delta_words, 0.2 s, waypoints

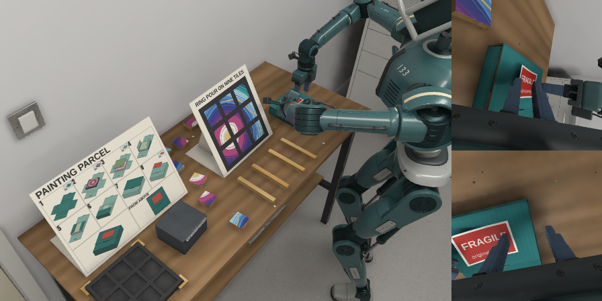R 319 1076 1406, 0 100 -1, 68 1 73, 60. L 245 1051 1312, 9 54 84, 42 -78 46, 18. Base. Camera 1129, 0 71 70, 100 0 0

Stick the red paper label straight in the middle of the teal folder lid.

R down 3 tipright 1 open 1 L left 5 up 21 near 32 tipaway 0 open 22 B500500500
